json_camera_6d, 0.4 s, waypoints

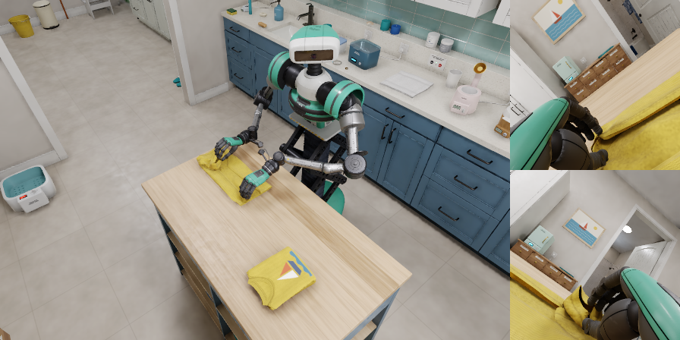R -169 -64 1746, -60 80 4, -47 -31 -82, 18, tips 15 30 125, 21 63 125, 4 63 125, -13 64 122, -28 66 109. L -41 108 1579, -34 83 44, 74 -5 68, 21, tips 15 -29 125, 21 -65 126, 4 -65 125, -12 -64 121, -28 -66 109. Base. Camera 1200, -5 -72 -69
{"right": {"position": [-0.169, -0.064, 1.746], "rotation": [0.645, 0.513, -0.567, -0.473, -0.315, -0.823], "gripper": 0.018, "thumb": [0.015, 0.030, 0.125], "index": [0.021, 0.063, 0.125], "middle": [0.004, 0.063, 0.125], "ring": [-0.013, 0.064, 0.122], "little": [-0.028, 0.066, 0.109]}, "left": {"position": [-0.041, 0.108, 1.579], "rotation": [-0.585, -0.553, 0.594, 0.736, -0.052, 0.675], "gripper": 0.021, "thumb": [0.015, -0.029, 0.125], "index": [0.021, -0.065, 0.126], "middle": [0.004, -0.065, 0.125], "ring": [-0.012, -0.064, 0.121], "little": [-0.028, -0.066, 0.109]}, "base": [0.000, 0.000, 0.000]}

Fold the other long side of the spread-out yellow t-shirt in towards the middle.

{"right": {"position": [-0.166, -0.070, 1.746], "rotation": [0.643, 0.518, -0.565, -0.480, -0.302, -0.823], "gripper": 0.026, "thumb": [0.015, 0.027, 0.124], "index": [0.021, 0.067, 0.125], "middle": [0.004, 0.067, 0.125], "ring": [-0.013, 0.068, 0.122], "little": [-0.027, 0.070, 0.109]}, "left": {"position": [-0.040, 0.103, 1.577], "rotation": [-0.584, -0.550, 0.597, 0.741, -0.062, 0.668], "gripper": 0.029, "thumb": [0.015, -0.024, 0.124], "index": [0.021, -0.069, 0.126], "middle": [0.004, -0.070, 0.125], "ring": [-0.012, -0.070, 0.121], "little": [-0.028, -0.072, 0.109]}, "base": [0.000, 0.000, 0.000]}
